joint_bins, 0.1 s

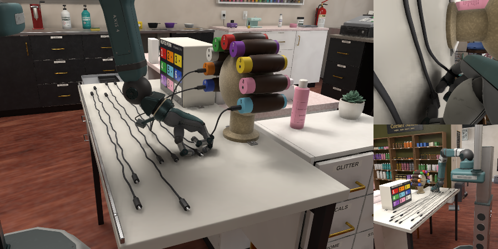R joints 35 79 91 -45 -55, 557 -368 1, 10 -67 -73, 99 10 5, 13, tips 16 27 106, 17 68 108, 6 43 75. Torso joints 787. Camera 254 -1036 370, 34 87 -36, 93 -36 2

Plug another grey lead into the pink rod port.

128 128 128 128 128 36 128 128 128 127 127 129 128 128 128 128
